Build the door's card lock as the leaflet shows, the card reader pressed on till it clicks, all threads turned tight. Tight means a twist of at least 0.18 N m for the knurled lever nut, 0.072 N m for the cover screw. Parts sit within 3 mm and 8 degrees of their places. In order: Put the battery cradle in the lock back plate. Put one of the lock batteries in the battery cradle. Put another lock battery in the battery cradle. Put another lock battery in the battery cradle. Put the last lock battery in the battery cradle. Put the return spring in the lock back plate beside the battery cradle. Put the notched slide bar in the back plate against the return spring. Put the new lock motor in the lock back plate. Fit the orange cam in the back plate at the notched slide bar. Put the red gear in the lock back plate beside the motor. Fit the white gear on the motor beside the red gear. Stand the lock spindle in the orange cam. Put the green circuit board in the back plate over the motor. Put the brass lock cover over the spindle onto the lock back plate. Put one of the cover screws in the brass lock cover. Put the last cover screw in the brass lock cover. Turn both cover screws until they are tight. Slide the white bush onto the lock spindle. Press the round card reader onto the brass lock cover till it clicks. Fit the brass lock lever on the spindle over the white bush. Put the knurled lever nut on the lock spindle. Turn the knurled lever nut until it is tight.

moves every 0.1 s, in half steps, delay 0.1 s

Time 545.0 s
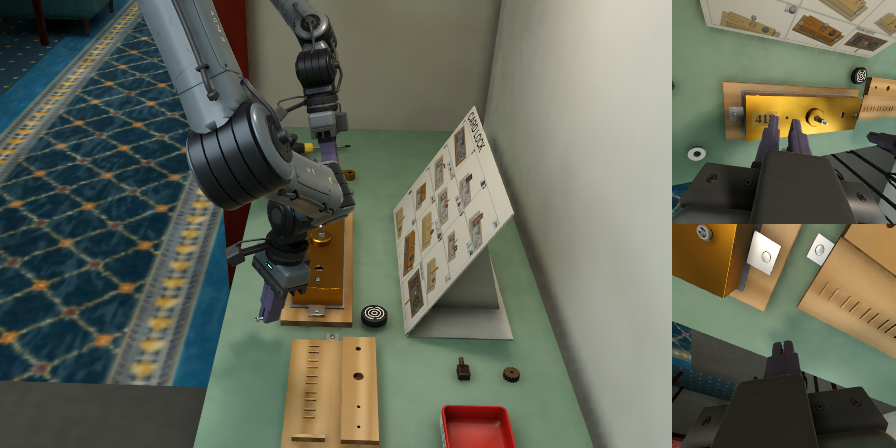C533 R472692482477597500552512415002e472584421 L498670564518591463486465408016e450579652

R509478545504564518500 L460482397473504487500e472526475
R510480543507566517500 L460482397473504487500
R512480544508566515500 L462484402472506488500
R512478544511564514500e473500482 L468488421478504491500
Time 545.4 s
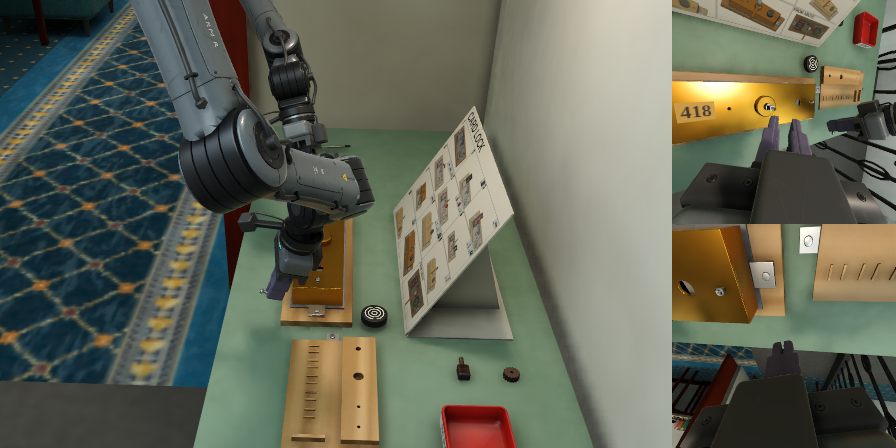C533 R475687493468592520496520402002e468587421 L488666538525578442477447419016e442587644

R512478547513564511500e468498479 L479490447486502493500
R517476547513566509500 L489494472493502496500
R515478546515566510500 L497498492
R517478547519564507500
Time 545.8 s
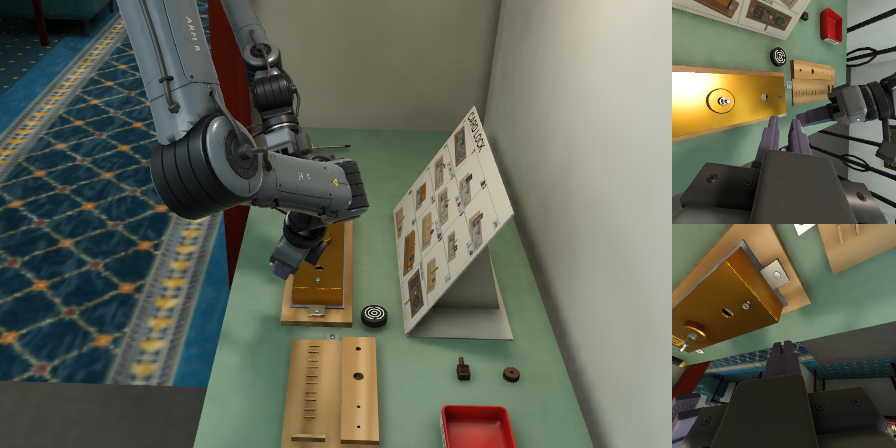C533 R477682502474588540454525415002e462586418 L484665528527571435473440424016e439589641

R518476545518564504500
R521476542517566502500
R521478542518566500500
R521478542519564498500e429504498
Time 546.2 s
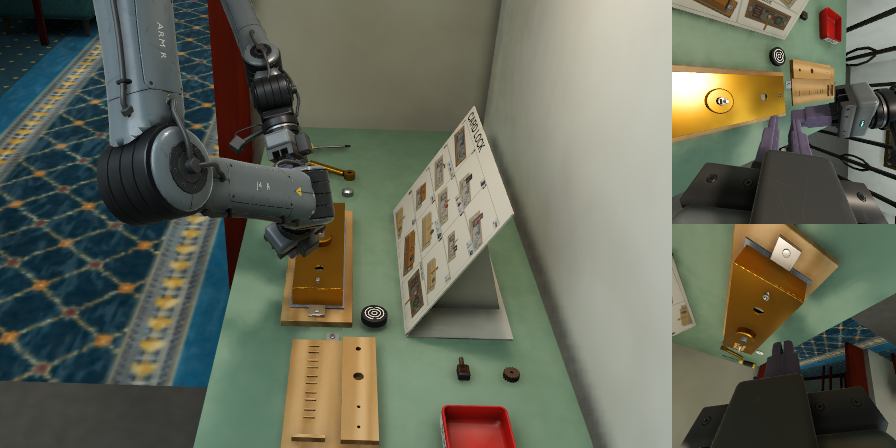C533 R482677512495580560419531451002e448587415 L484664528527571434473440425016e440589641

R521478539518562496500e432508506
R517482529513550496500e440510512
R511488519509534496500
R506494510504518497500
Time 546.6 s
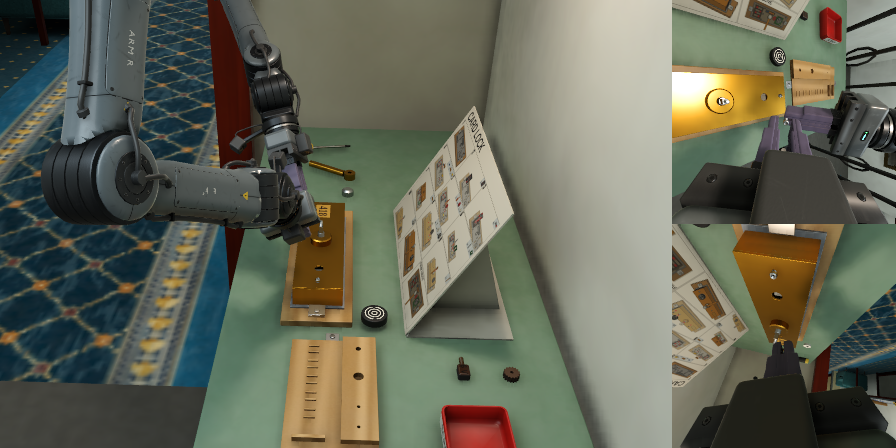C533 R486673520524572565407536495002e434589416 L484665528526571435473440424016e440589641

R503498504501506498500
hold
hold
L502506492
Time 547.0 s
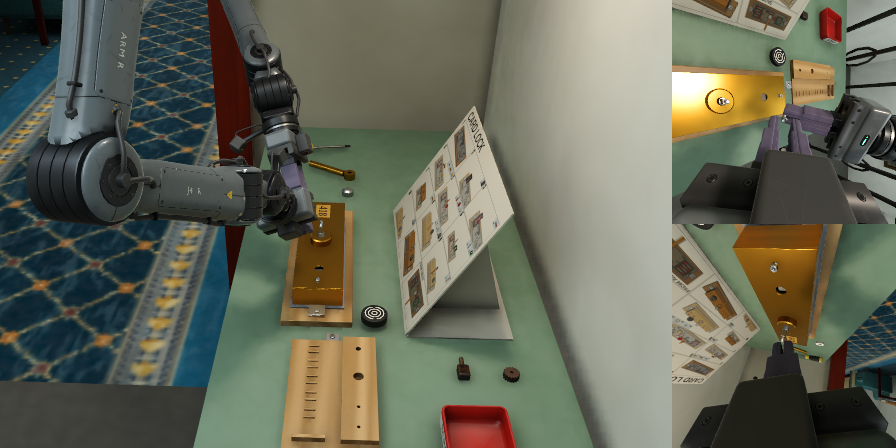C533 R487672521531570564407538503002e431589417 L484665528527571435473440424016e440589641

L504512484
L504512482
L503512486
L503512490
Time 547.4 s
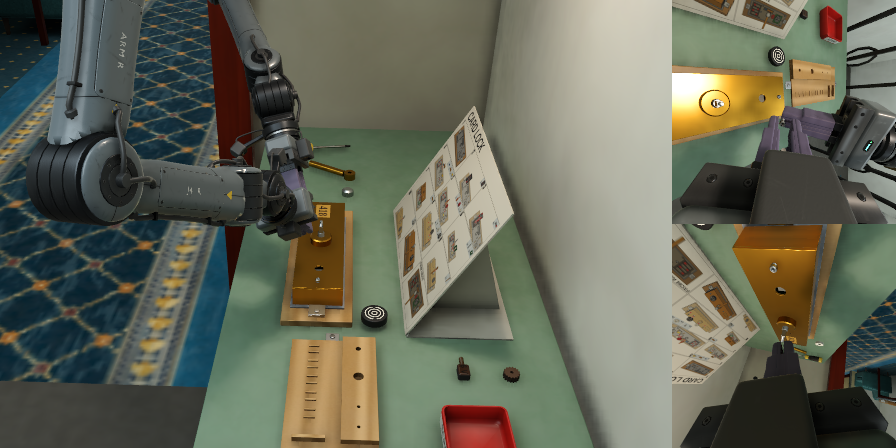C533 R487672521531570564407538503002e431589417 L485666525527571434473440425016e440591639

L504510493
L503506495
hold
hold
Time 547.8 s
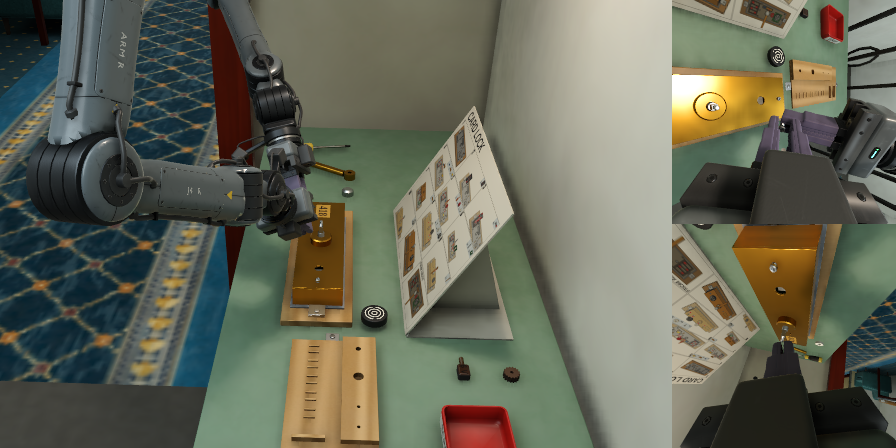C533 R487672521531570564407538503002e431589417 L485669524527571435473440424016e440593636

L500500500500500500484
hold
hold
hold
hold
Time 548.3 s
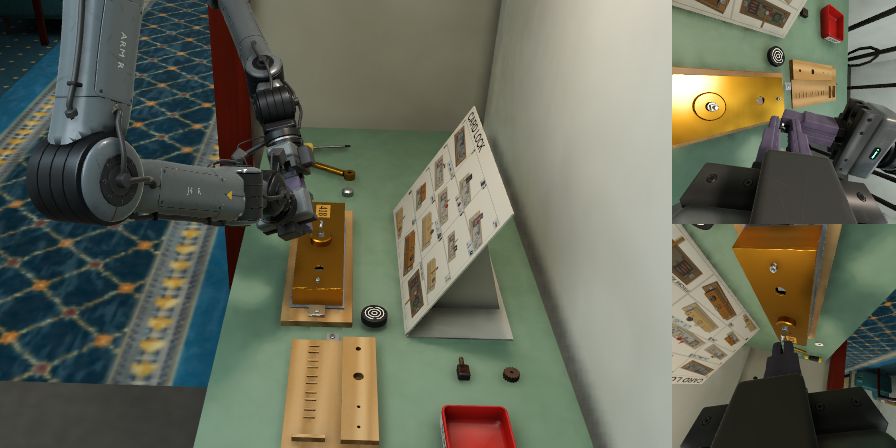C533 R487672521531570564407538503002e431589417 L486669524527571435473440424009e440593636

hold
hold
hold
R499500502500500500511
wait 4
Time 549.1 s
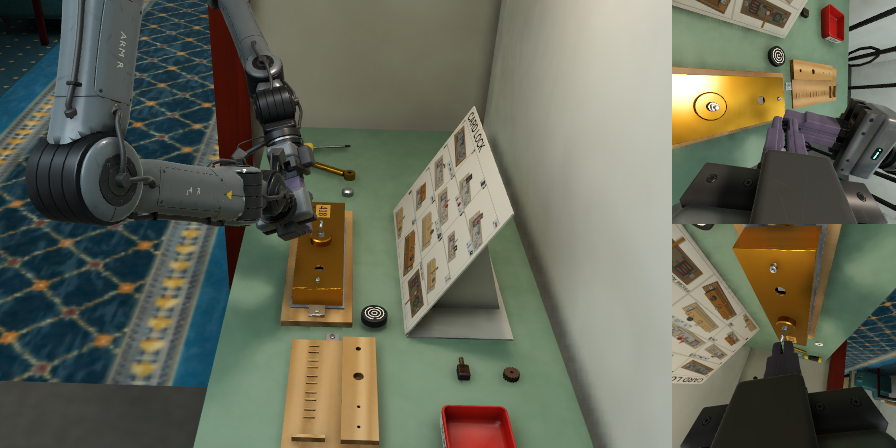C533 R487672521531570564407538503006e431589417 L485669524527571435473440424008e440593636

hold
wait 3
R494484486500498500500
R487472473497492501503 L501500503502500501500
R486480475495468502500 L504504515511498505500
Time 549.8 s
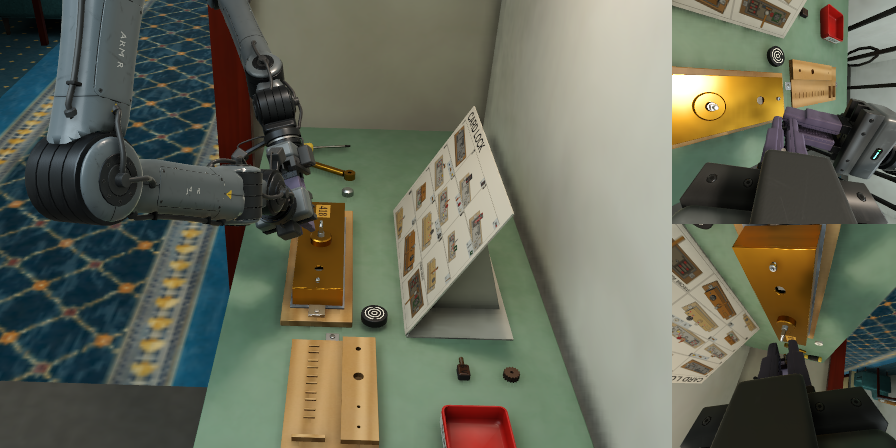C533 R486671520530570564407538502013e430588416 L485668524527571434473440425008e440593636

R491494487492444503500 L509506536522496509500
R495504493490432502500 L518512558537494516500
R492512494488428501500 L520520572546490523500
R492514494488428501500 L520534580550490525500
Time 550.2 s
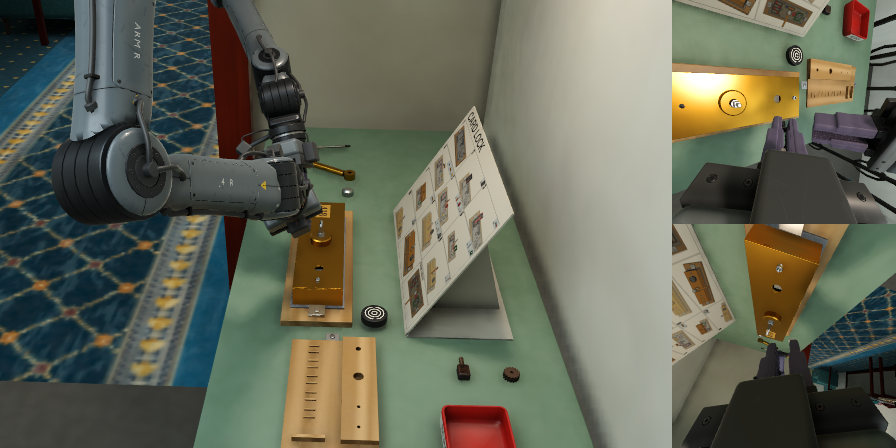C533 R483668516506575566412536468016e442585412 L487670531523582448479452415008e442592637

R495512493487426498500e605506541 L521546582550490525500
R496512489488426496500 L520554577548490524500
R499512488488426496500 L515556568542492523500
R496512489489426495500 L508546551531494518500e518526446
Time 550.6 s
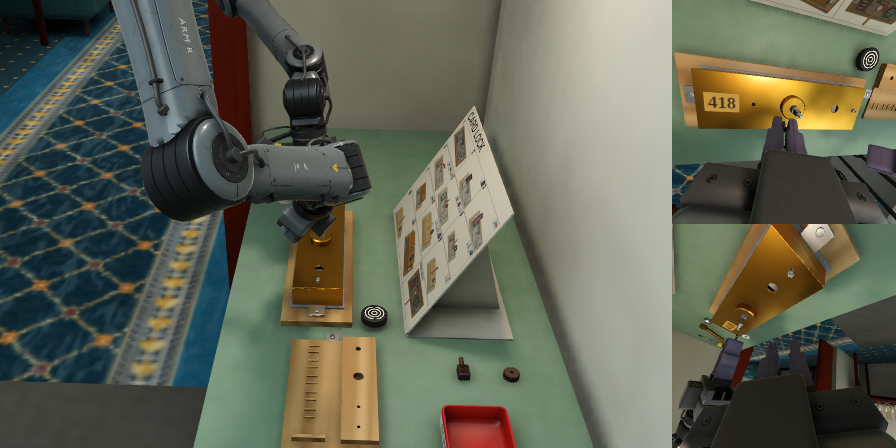C533 R482672514471581551448532420016e468587423 L492681550508599486494487401008e449598627

R500512491491428491500 L505532534521496513500e514516462
R501512489491428491500e584486569 L503516517512498508500e507508477
R502512487492426489500e593470569
R505512489495426488500e595460570
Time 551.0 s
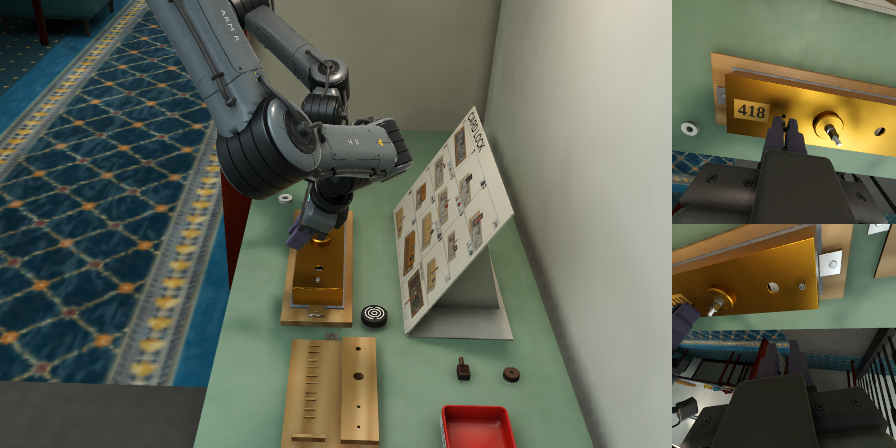C533 R482674512456585528493528404016e481586433 L493687556500600500497500400008e450600622

R506512487496428489500e587454573
R509510487496430489500e567460572
R510510489499430488500e552466571
R507512490501428489500e540470567
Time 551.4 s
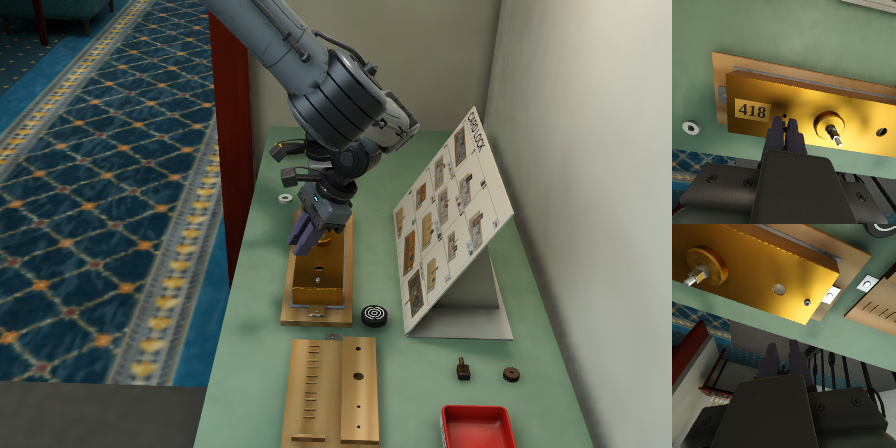C533 R483676509456590500547523415016e500577448 L493687556499600500497500400008e450600621

R509512491504428488500e529476559
R511510492505430489500
R510510494505430489500
R511510496507430490500
